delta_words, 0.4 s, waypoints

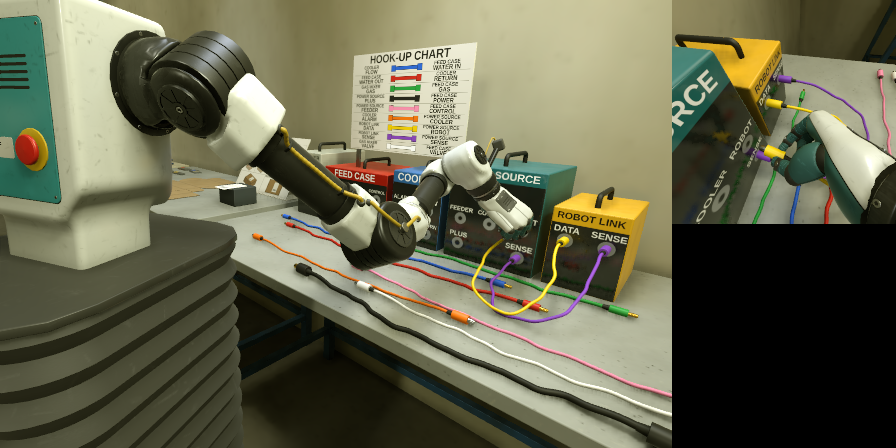R 414 255 846, 29 78 55, 71 21 -67, 2, tips 18 35 123, 16 60 124, 7 45 63, -10 44 56, -22 42 51. Base. Camera 377, 1 28 96, 100 -3 0

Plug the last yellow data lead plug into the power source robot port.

R right 5 down 3 away 3 cw 1 close 2t499515495i502485495m500499500r500499500l500500500 B500500500
